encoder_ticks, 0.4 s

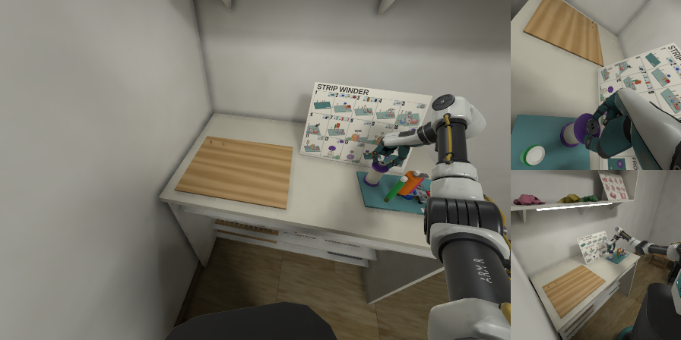R joints 55 45 53 63 -96 -64, 534 -533 115, 0 0 -100, 71 71 0, 16, tips 15 25 124, 15 69 126, 6 44 74, -10 40 66, -21 39 59. Torso joints 317. Base. Head -8 43. Camera 101 -17 598, 68 -10 -72, -14 -99 0
2669,2560,2649,2766,953,1323,16,15,25,124,15,69,126,6,44,74,-10,40,66,-21,39,59,317,0,0,2048,1956,2538

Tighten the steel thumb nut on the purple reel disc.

2665,2561,2653,2769,955,1326,12,14,29,125,15,63,126,6,44,74,-10,40,65,-21,39,60,317,0,0,2048,1956,2538
